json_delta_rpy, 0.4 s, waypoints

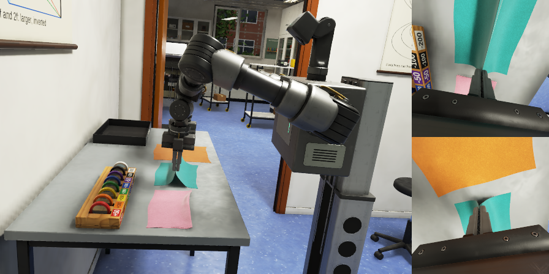R 498 -207 69, 3 0 -100, -100 -3 -3, 2. L 492 20 69, 3 0 -100, -100 -4 -3, 2. Base. Camera 406 1113 464, -1 -97 -25, -100 -1 9

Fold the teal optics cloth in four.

{"right": {"position": {"x": 26.1, "y": 0.2, "z": 24.2}, "rotation": {"roll": -0.1, "pitch": -3.0, "yaw": 0.0}, "grip": 0.00}, "left": {"position": {"x": 25.2, "y": 0.6, "z": 24.1}, "rotation": {"roll": -0.2, "pitch": 1.3, "yaw": -0.7}, "grip": 0.01}, "base": {"forward": 0.0, "left": 0.0, "turn_left": -0.1}}
